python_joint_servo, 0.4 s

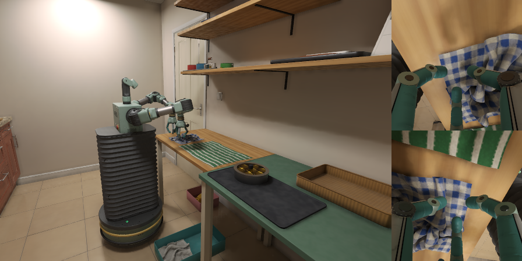R joints 107 30 -110 113 -107 88 68, 446 -115 65, 0 0 -100, -97 26 0, 34, tips 0 -26 145, 21 12 144, -21 12 145. L joints 109 23 -113 109 -101 84 71, 449 79 65, 0 0 -100, 96 26 0, 36, tips 0 27 145, 22 -13 145, -22 -13 145. Torso joints 260. Base. Camera -319 -1680 546, 49 84 -24, 86 -50 1
right.servo_j([1.869, 0.522, -1.913, 1.969, -1.862, 1.544, 1.190])
right.gripper.move(0.034)
right.move_thumb(0.000, -0.026, 0.145)
right.move_index(0.021, 0.012, 0.144)
right.move_middle(-0.021, 0.012, 0.145)
left.servo_j([1.909, 0.402, -1.968, 1.904, -1.771, 1.464, 1.247])
left.gripper.move(0.036)
left.move_thumb(0.000, 0.027, 0.145)
left.move_index(0.022, -0.013, 0.145)
left.move_middle(-0.022, -0.013, 0.145)
torso.move(0.260)
base.move(0.000, 0.000, 0.000)

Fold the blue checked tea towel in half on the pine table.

right.servo_j([1.809, 0.529, -1.933, 2.019, -1.922, 1.503, 1.264])
right.gripper.move(0.037)
right.move_thumb(0.000, -0.027, 0.147)
right.move_index(0.024, 0.014, 0.146)
right.move_middle(-0.023, 0.014, 0.146)
left.servo_j([1.857, 0.406, -1.984, 1.951, -1.837, 1.414, 1.330])
left.gripper.move(0.038)
left.move_thumb(0.000, 0.027, 0.146)
left.move_index(0.023, -0.013, 0.147)
left.move_middle(-0.024, -0.013, 0.147)
